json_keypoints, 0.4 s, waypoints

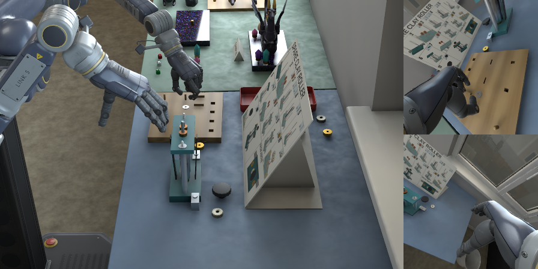R 361 -470 387, 0 0 -100, 100 0 0, 96, tips 15 -12 123, 21 106 124, 4 106 125, -13 107 122, -28 104 102. L 432 166 54, 4 -3 -100, -71 70 -4, 17, tips 17 -25 107, 17 -69 108, 6 -43 74, -10 -40 66, -22 -39 60. Base. Camera 531 -1569 1100, -3 83 -56, 100 1 -3
{"right": {"points": [361.1, -470.2, 507.2, 302.9, -470.0, 387.3, 418.9, -470.0, 387.1], "thumb": [14.9, -12.0, 123.1], "index": [21.1, 105.6, 124.2], "middle": [3.9, 106.3, 125.3], "ring": [-12.5, 106.7, 121.6], "little": [-28.1, 104.4, 102.2]}, "left": {"points": [427.5, 169.4, 173.5, 418.7, 179.0, 52.8, 444.7, 153.3, 54.5], "thumb": [17.4, -24.7, 106.8], "index": [17.0, -69.2, 107.9], "middle": [6.1, -43.4, 74.2], "ring": [-10.0, -39.9, 66.2], "little": [-21.7, -38.7, 59.9]}, "base": [0.0, 0.0, 0.000]}

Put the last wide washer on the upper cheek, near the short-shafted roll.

{"right": {"points": [361.4, -470.7, 506.6, 303.2, -470.4, 386.8, 419.2, -470.4, 386.5]}, "left": {"points": [427.1, 169.2, 135.3, 418.3, 179.4, 14.6, 444.4, 153.6, 16.2], "thumb": [17.0, -25.3, 107.3], "index": [17.1, -69.0, 107.9], "middle": [6.1, -43.4, 74.3], "ring": [-10.1, -40.3, 65.7], "little": [-21.4, -38.7, 60.0]}}
